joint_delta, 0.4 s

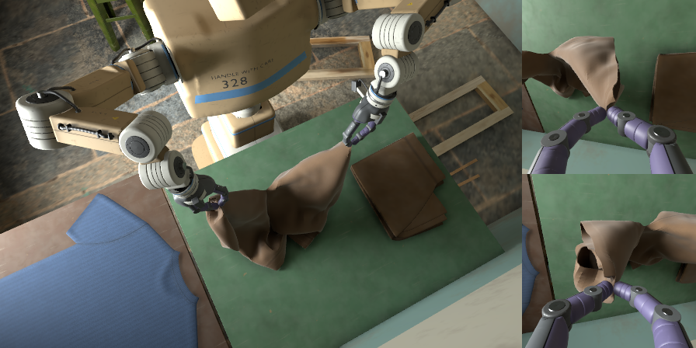R joints 141 43 -113 106 -72 35 67, 402 -252 322, 17 26 -95, -2 97 26, 0, tips 0 -3 145, 0 12 146. L joints 134 27 -102 103 -70 32 83, 402 138 320, 17 -25 -95, 2 97 -25, 0, tips 0 6 147, 0 -11 148. Torso joints 488. Base. Camera 635 -254 1159, -29 15 -94, 44 90 1

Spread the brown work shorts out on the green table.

Rt500523485i500463477 Lt500486493i500523489 B500500500
